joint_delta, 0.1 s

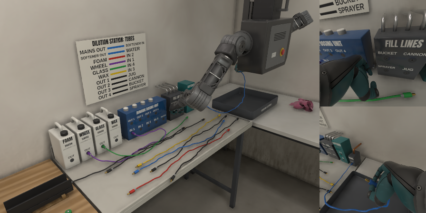R joints 38 111 -74 126 117 -25 -2, 324 -394 276, -22 41 -89, 97 10 -20, 1, tips 20 36 106, 19 59 108, 6 46 63, -10 44 56. L joints 1 48 -42 109 0 -50 100, 448 225 81, 16 -38 -91, -86 -50 6, 11, tips 17 -29 106, 17 -65 108, 6 -43 73, -10 -41 66. Torso joints 546. Base. Camera -599 1339 789, 68 -62 -39, -68 -73 -3

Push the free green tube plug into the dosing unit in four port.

R500500500500500500500499t500509496i501491495m500500500r500500499 L526455451472465520454501t500500500i500501500m500500500r500500500 B500500500
